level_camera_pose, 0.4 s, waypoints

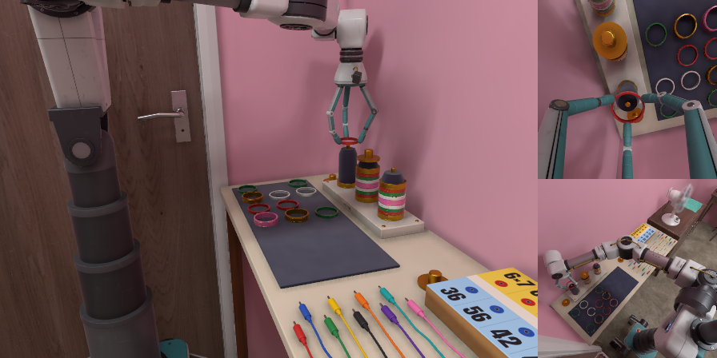R 211 254 1068, 0 100 0, -86 0 50, 53, tips 0 -31 199, 29 17 199, -29 17 199. Base. Camera 416, -1 32 95, 100 4 0
R553564517500600500414500550053t500500500i500500500m500500500 B500500500

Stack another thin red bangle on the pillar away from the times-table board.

R553581517500600500414500550038t500511498i484490496m516491496
